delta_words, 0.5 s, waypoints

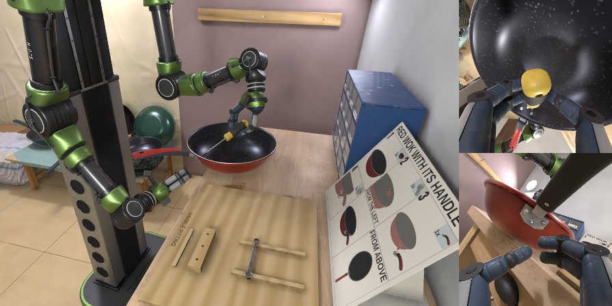R -127 534 814, 78 -35 52, 24 -60 -76, 8, tips 0 -13 129, 12 12 130, -12 12 130. L 40 425 933, -40 91 5, 64 32 -70, 25, tips 0 21 144, 12 -21 145, -12 -21 146. Base. Camera 1439, 1 49 87, 100 -2 0

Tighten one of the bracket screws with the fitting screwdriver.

R right 18 up 25 away 3 tipaway 3 ccw 2 tipright 2 open 1t500500500i500500500m500500500 L right 0 close 15t500473488i500523491m500523491 B500500500
